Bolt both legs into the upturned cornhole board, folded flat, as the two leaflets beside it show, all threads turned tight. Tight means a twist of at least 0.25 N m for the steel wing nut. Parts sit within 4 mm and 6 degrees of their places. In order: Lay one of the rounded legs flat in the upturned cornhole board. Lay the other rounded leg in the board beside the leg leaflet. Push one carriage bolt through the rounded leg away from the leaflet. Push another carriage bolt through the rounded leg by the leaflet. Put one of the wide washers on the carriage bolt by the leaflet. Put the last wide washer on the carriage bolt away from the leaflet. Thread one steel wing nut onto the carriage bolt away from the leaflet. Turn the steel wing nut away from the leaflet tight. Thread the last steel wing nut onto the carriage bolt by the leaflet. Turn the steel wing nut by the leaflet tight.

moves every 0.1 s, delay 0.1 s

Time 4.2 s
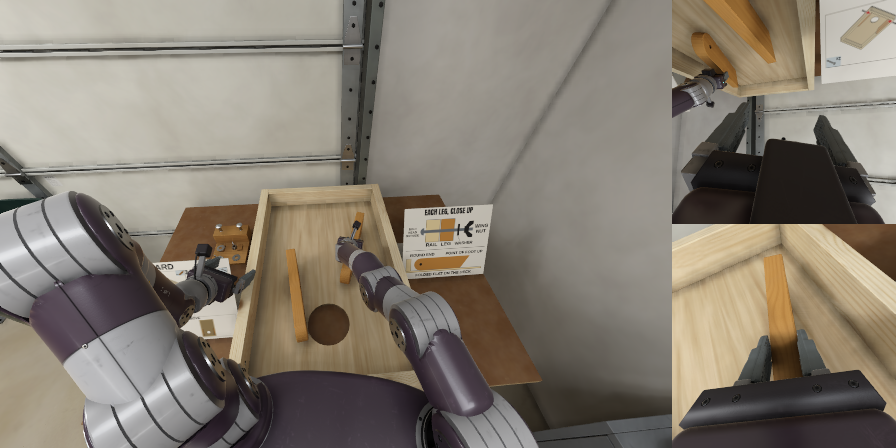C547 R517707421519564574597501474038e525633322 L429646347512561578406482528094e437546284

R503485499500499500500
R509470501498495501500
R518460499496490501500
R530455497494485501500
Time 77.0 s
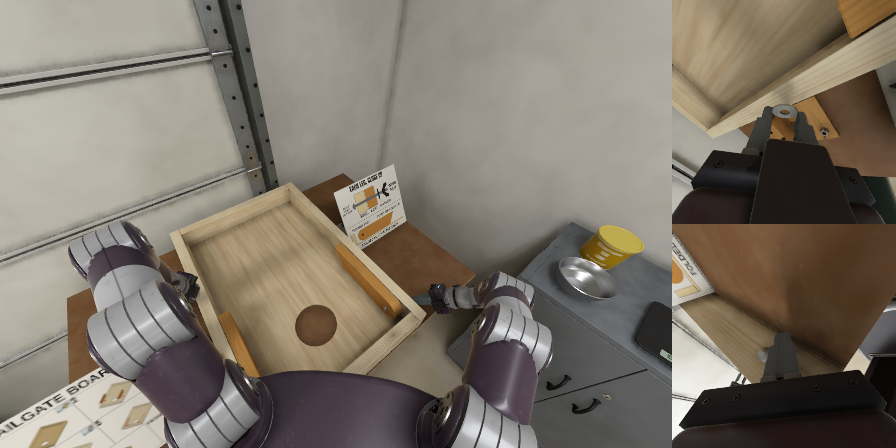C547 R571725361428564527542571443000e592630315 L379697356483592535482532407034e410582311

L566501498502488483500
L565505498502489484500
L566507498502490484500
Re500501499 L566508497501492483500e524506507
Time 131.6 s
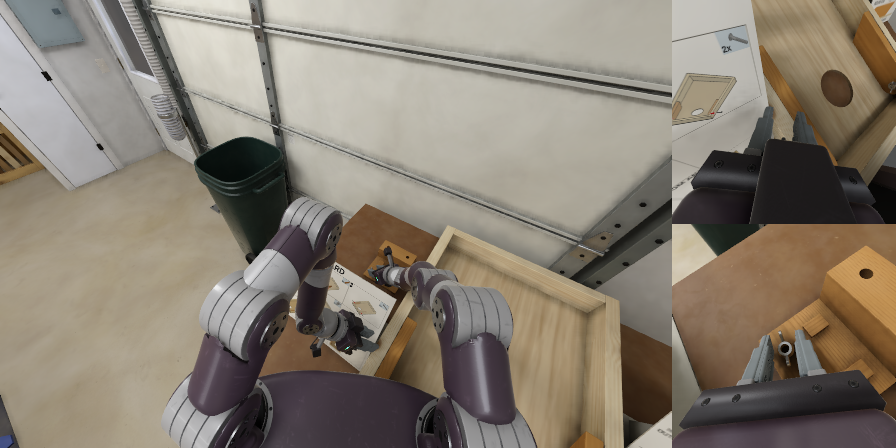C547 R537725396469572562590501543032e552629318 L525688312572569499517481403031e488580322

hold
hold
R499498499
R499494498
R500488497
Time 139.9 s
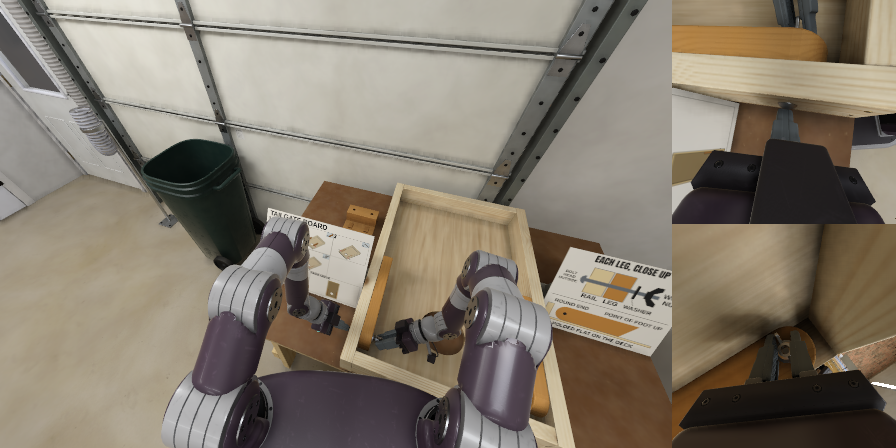C547 R533721322423563500467460415021e579616320 L507719335561579500466526410000e472605336

hold
R503499499
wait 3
R501499499500500500500
hold
hold
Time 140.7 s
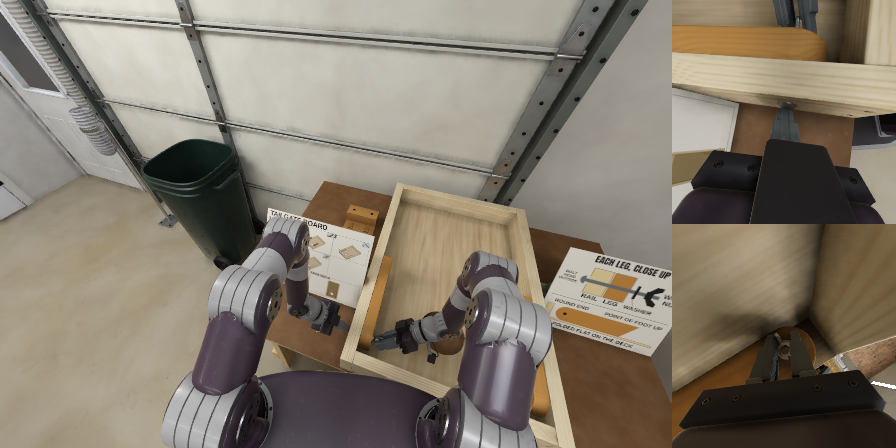C547 R533721322423563500467460415020e578616320 L507719335561579500466526410000e472605336

hold
R500499499
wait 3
R500499499500500500514
hold
hold
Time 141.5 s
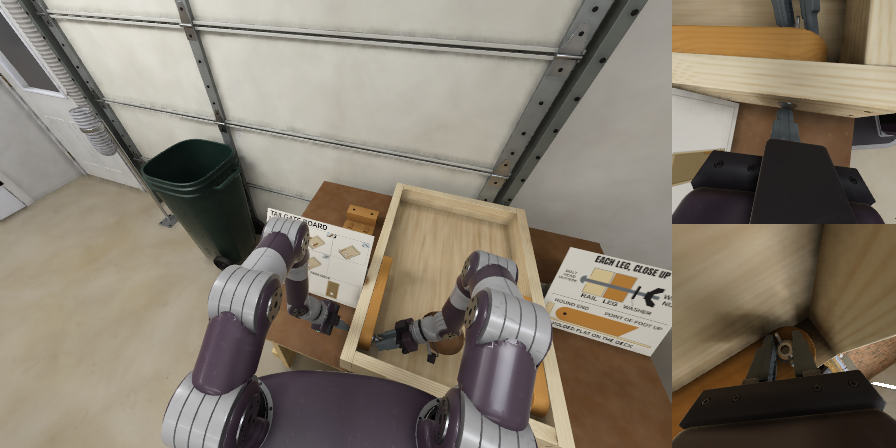C547 R533721322423564500467460415034e578615320 L507719335561579500466526410000e471605336

hold
R502499499
R506497498
R511494497500501500500
R516490497
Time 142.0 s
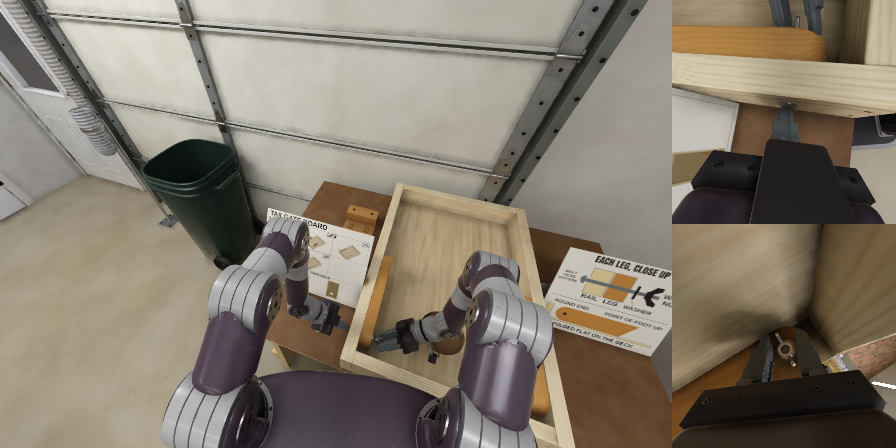C547 R535720321423564500466460415034e581614319 L507719335561579500466526410000e471605336

R518487496501500499492
R513486494504499492500
R504487492507498484486
R492489490511496475500
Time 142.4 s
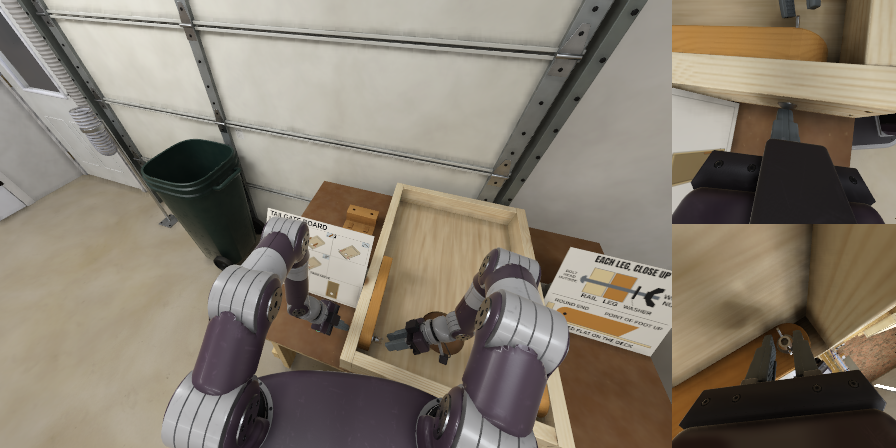C547 R541715320428570504463466413014e581604316 L506719335561579500466526410000e471605336

R485491488513495469487
R486493486512496471500
R489494487510497476500
R493496492506498484500
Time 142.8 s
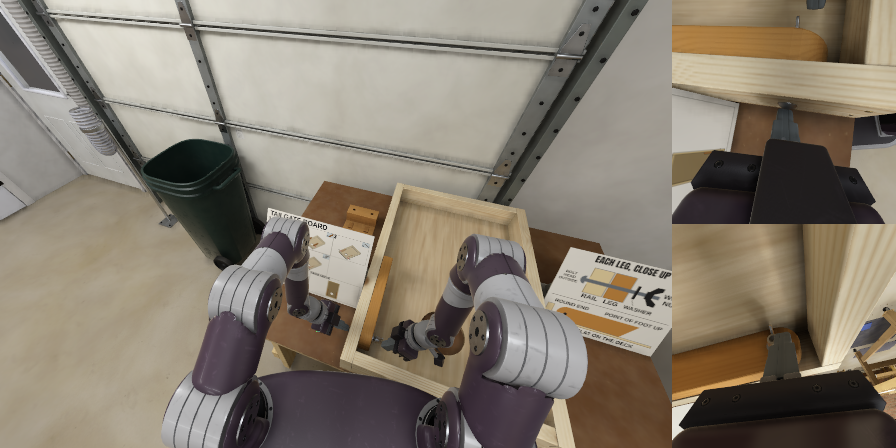C547 R536712315462591515461499408000e556589306 L507719335561579500466526410000e472605336

R497497496504499491500
R500499498502499496500
hold
hold
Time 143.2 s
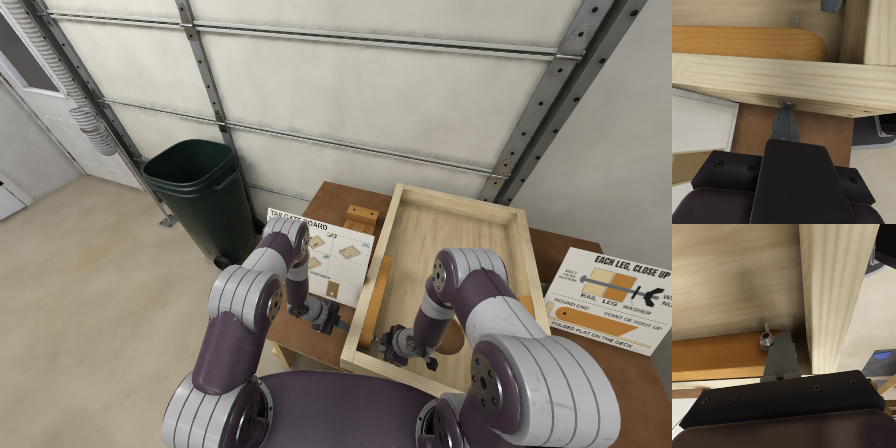C547 R534711314474595520463509407000e550587302 L507719335561579500466526410000e472605337

R500499499
hold
hold
R501501500
R501509500500500499500
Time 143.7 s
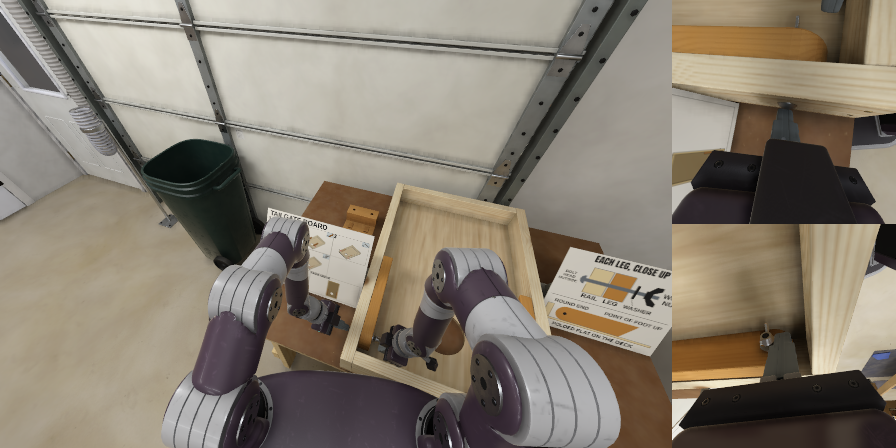C547 R534711314474595519463509407000e550587302 L507719335561579500466526410000e472605336

R502516503
R506508516500500499500
R511498529
R512500531
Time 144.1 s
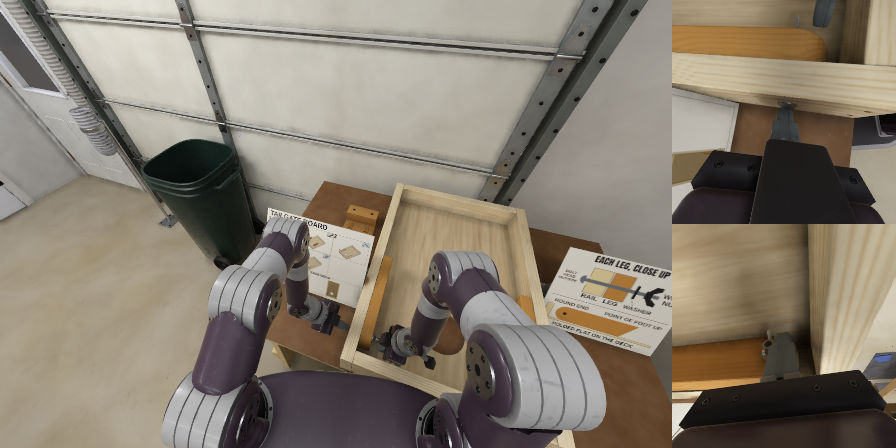C547 R536715319475595519463509407000e551591307 L507719335561579500466526410000e472605336

R511508526
R506519515
R501523501
R500496497
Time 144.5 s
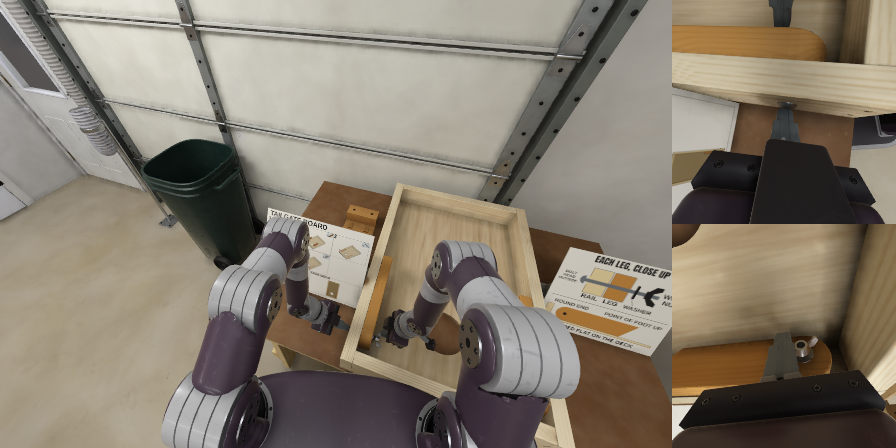C547 R539720328475595518464508407000e553596311 L507719335561579500466526410000e472605336

R499467494
R492467477
R485484461
R488504467
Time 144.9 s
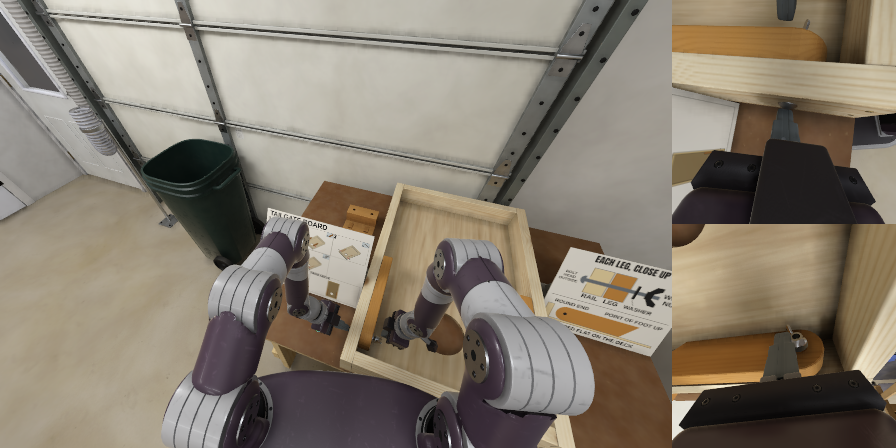C547 R537712323475595519463509407000e551588306 L507719335561579500466526410000e471605336

R495515485
R505509509
R511498527
R512500531
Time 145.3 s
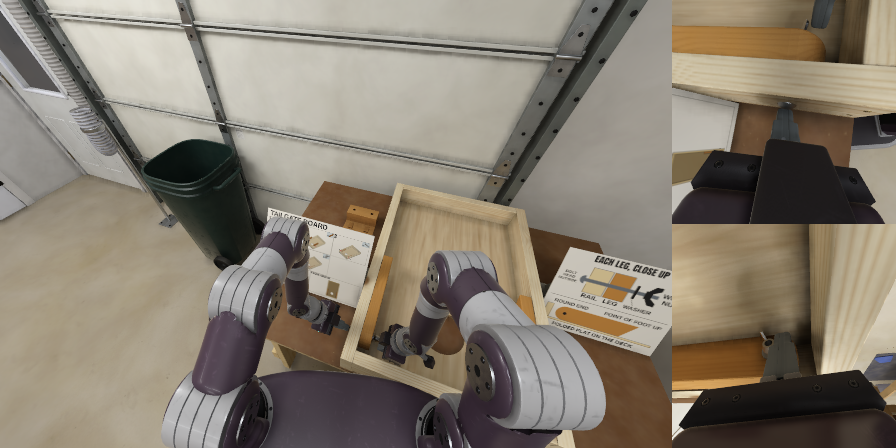C547 R536715319475595519463509407000e551591307 L507719335561579500466526410000e472605337

R511509527
R506519513
R501523500
R499496496
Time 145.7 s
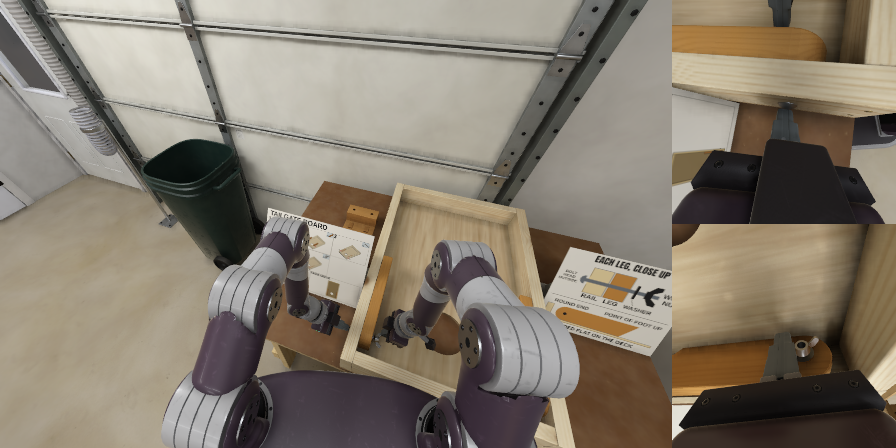C547 R539721328475595519463508407000e553598311 L507719335561579500466526410000e471605336

R498467494
R492468477
R486484461
R488503467
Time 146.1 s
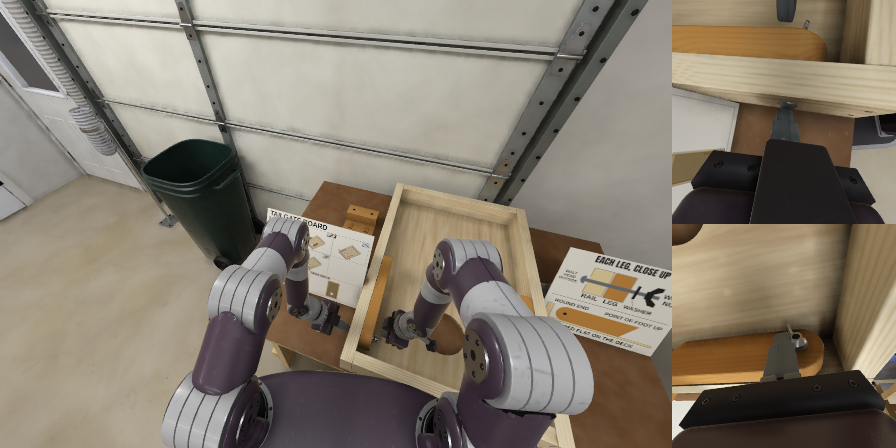C547 R536712321475595519463509407000e550587304 L507719335561579500466526410000e471605336

R495515485
R505509509
R511498527
R512500530
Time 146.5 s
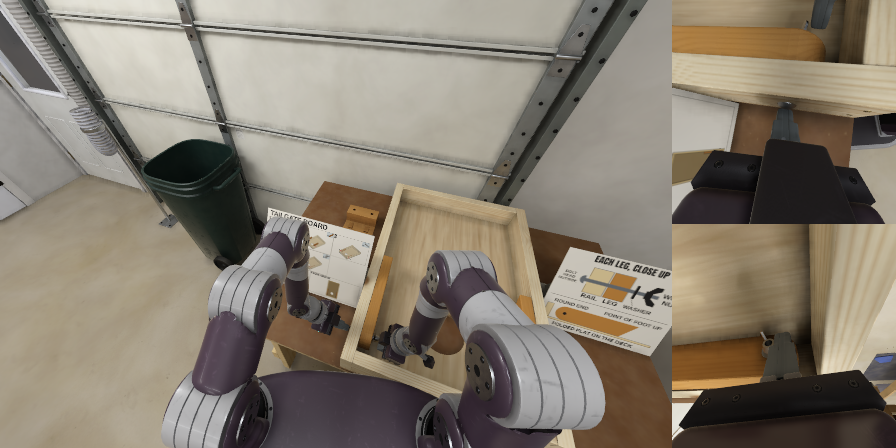C547 R535715319475595519463509407000e551591307 L507719335561579500466526410000e472605337

R511509526
R506519514
R501523501
R499496496
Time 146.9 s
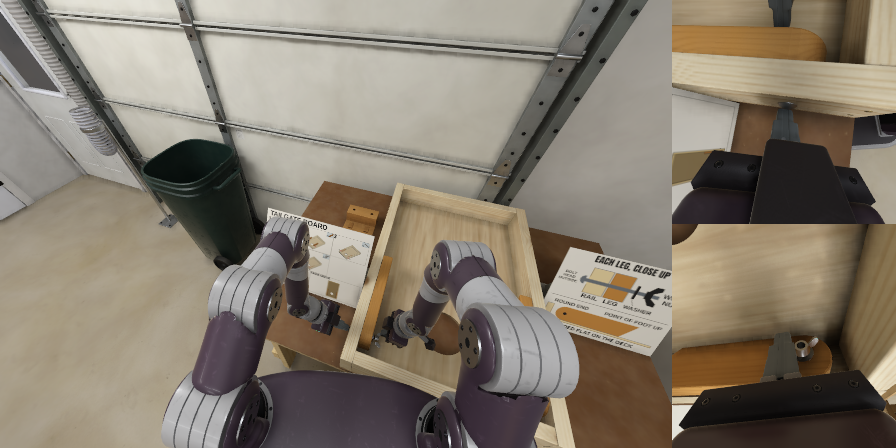C547 R538721328475595518464508407000e553598312 L507719335561579500466526410000e471605336

R499467494
R492467477
R486484461
R488503467
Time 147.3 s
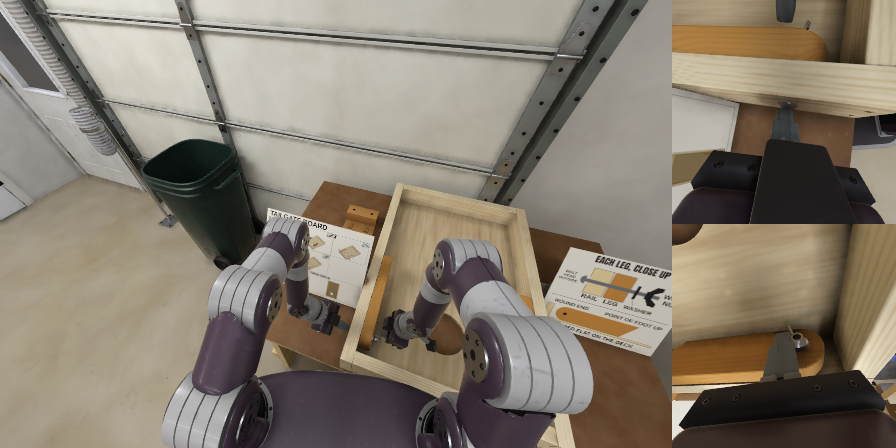C547 R537712323475595519463509407000e551588307 L507719335561579500466526410000e471605336

R495515484
R504509509
R511498527
R512500531
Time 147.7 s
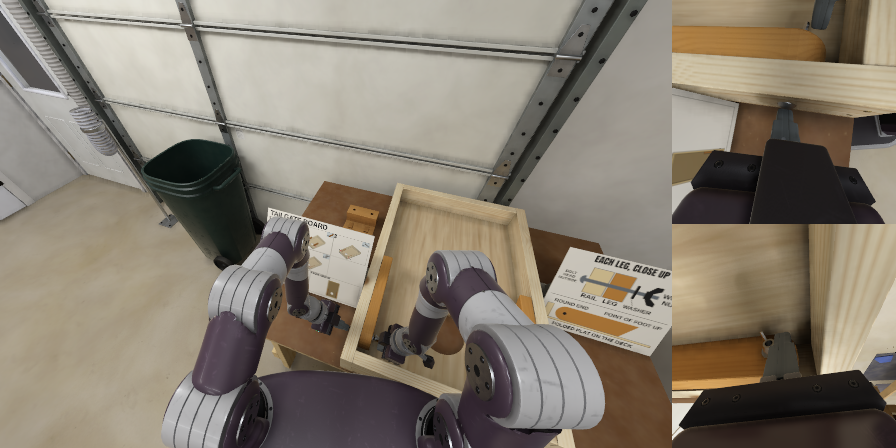C547 R534715318475595519464509407000e549591305 L507719335561579500466526410000e472605337

R511509526
R506519514
R501523500
R499496496
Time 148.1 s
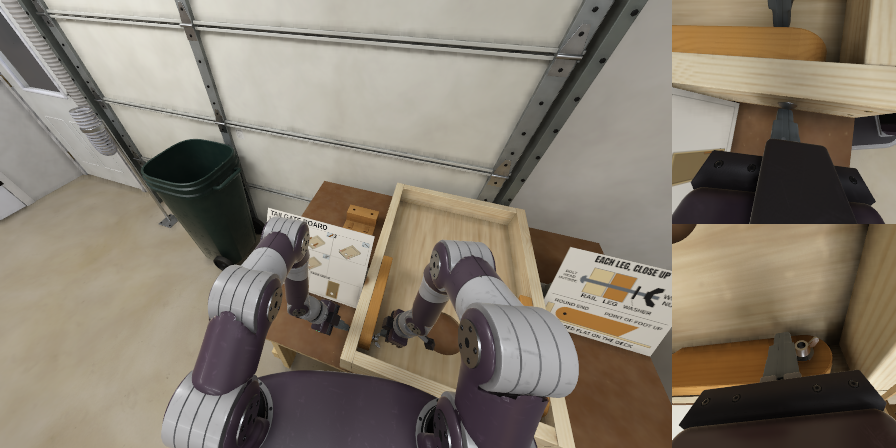C547 R538721328475595519464508407000e553598312 L507719335561579500466526410000e471605336

R499466494
R492467477
R486484461
R488503467
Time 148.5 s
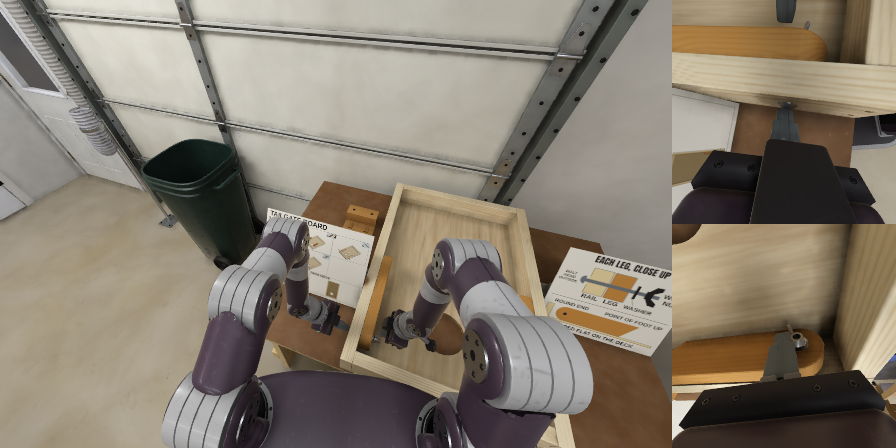C547 R536712323475595519463509407000e551588307 L507719335561579500466526410000e471605336

R495515485
R504509509
R511498527
R512500531
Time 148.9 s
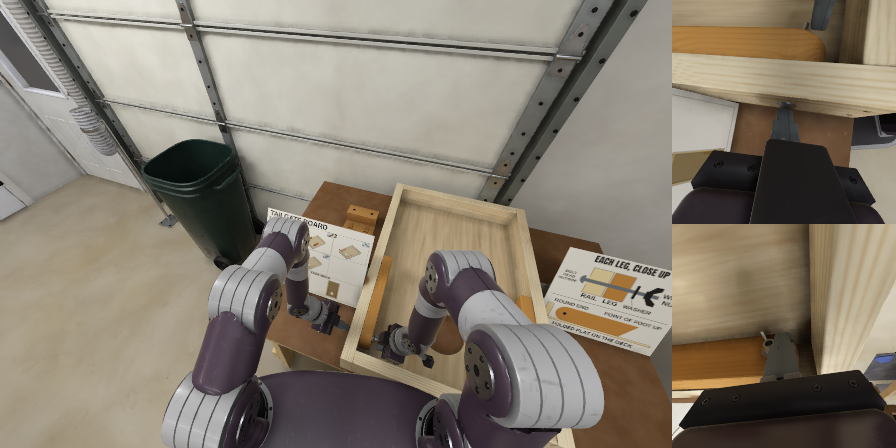C547 R534715318475595519463509407000e549591305 L507719335561579500466526410000e472605337

R511509526
R506519514
R501523501
R500496496
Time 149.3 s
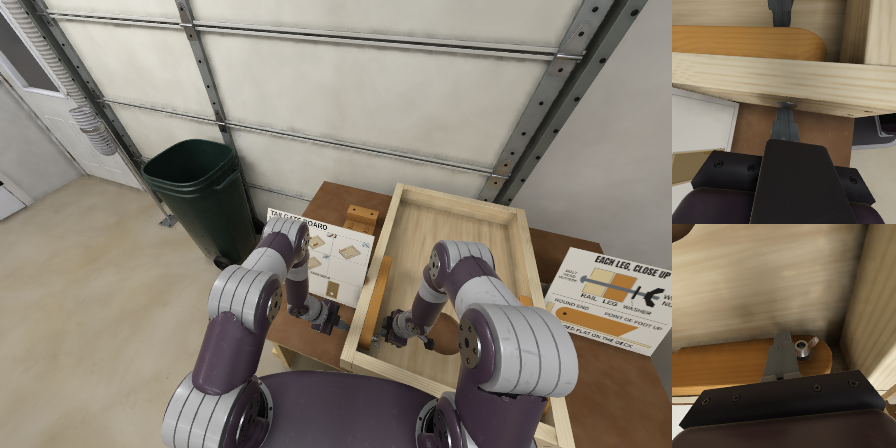C547 R538720328475595519464509407000e553596312 L507719335561579500466526410000e471605336

R499466494
R493466480e493468480
R487482466e489483475
R488493467
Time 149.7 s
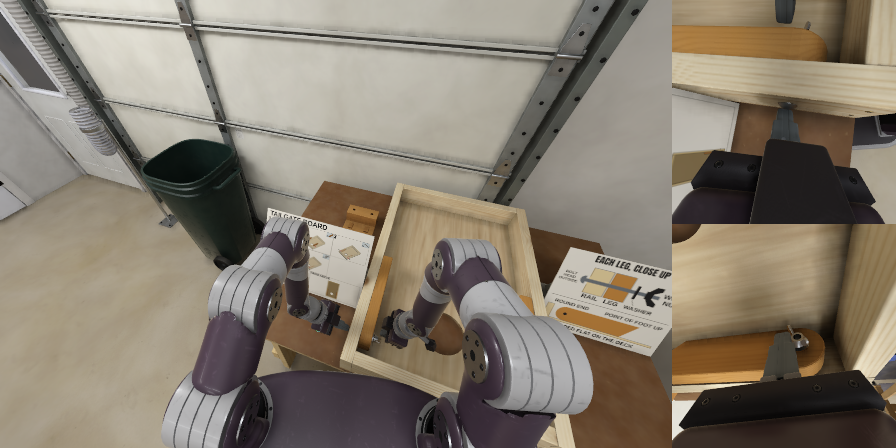C547 R536711322475595520463509407000e549587304 L507719335561579500466526410000e471605336

R492498476
R496500488
hold
hold
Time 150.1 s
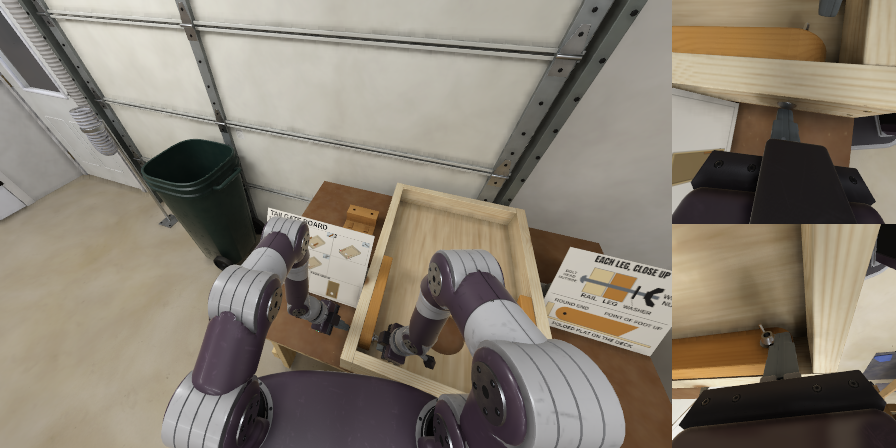C547 R533711315475595520463510407000e547587301 L507719335561579500466526410000e472605337

hold
hold
hold
R501510499
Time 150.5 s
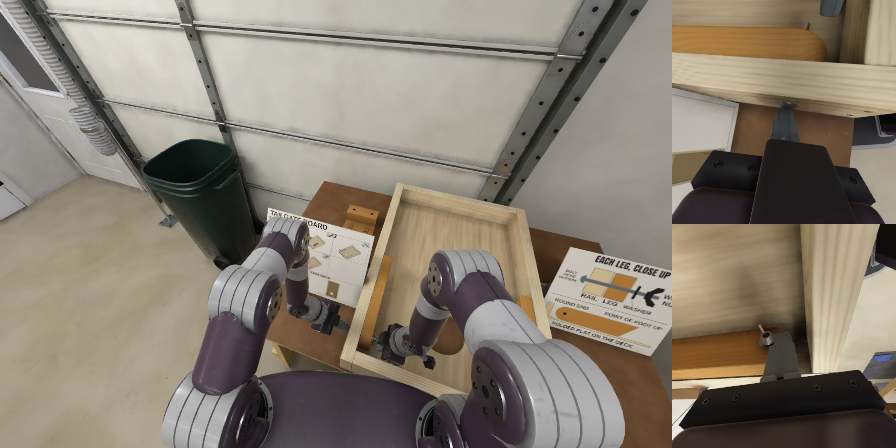C547 R533711315475595519463509407000e547587301 L507719335561579500466526410000e472605336

R503518502500499501500
R508510516e509511517
R512499529
R512501531
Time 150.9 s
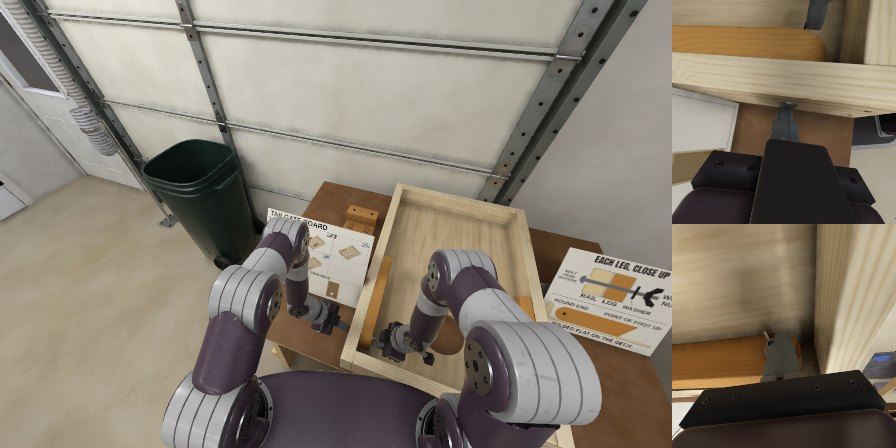C547 R535716319474595518464508407000e550592305 L507720335561579500466526410000e472605337

R511509527
R506519515
R501523500
R499496496
